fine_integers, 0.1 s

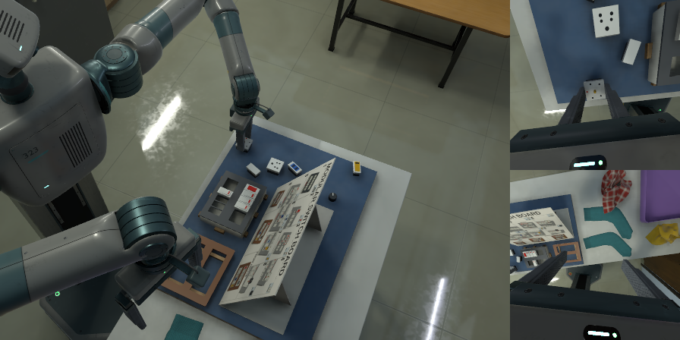R 595 -78 1279, 0 0 -100, 0 -100 0, 128. L 254 521 850, 0 0 -100, 30 -95 0, 44. Base. Camera 892 -219 2133, -35 44 -83, 76 65 3
59463,-7751,127884,31395,-6,-36,12800,25397,52106,84987,31004,4841,-31,4375,0,0,0

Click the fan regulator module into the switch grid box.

59466,-7762,127880,31390,-6,-17,12800,25744,51615,87669,30719,6599,66,3173,10,-6,-4
